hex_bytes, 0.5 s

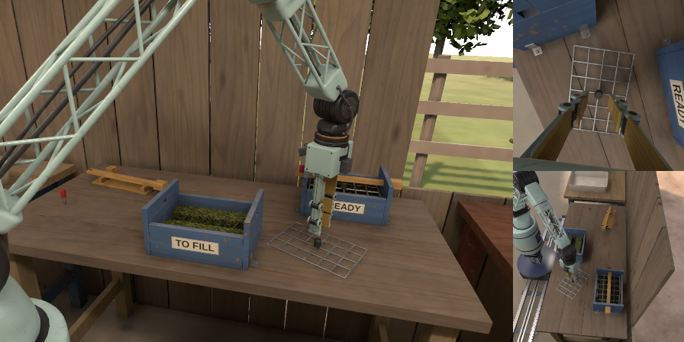R 205 494 872, -1 100 0, 60 0 80, 48. Base. Camera 580, 2 37 93, 100 -4 0

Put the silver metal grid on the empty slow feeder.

7FA805A487FC7F7800BAB800800800
